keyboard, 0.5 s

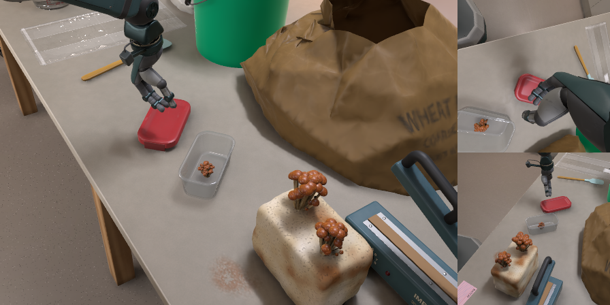R -114 688 879, 57 79 -24, -60 60 54, 24, tips 15 28 124, 21 66 125, 4 67 125. Camera 814, 2 69 73, 100 -3 0

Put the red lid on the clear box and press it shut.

> a50 f48 w67 k5 q21 j1
